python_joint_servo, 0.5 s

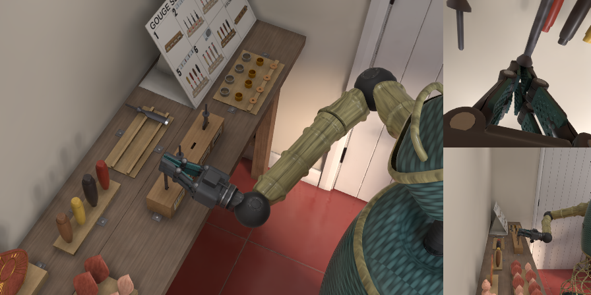R joints 63 33 82 127 -45 76 -83, 657 89 175, 91 37 20, -38 93 0, 4. Torso joints 626. Base. Camera -61 630 1497, 41 -41 -81, -68 -74 3
arm.servo_j([1.096, 0.573, 1.429, 2.216, -0.786, 1.326, -1.451])
arm.gripper.move(0.004)
torso.move(0.626)
base.move(0.000, 0.000, 0.000)

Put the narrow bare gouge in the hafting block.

arm.servo_j([1.074, 0.570, 1.429, 2.199, -0.814, 1.320, -1.437])
arm.gripper.move(0.000)
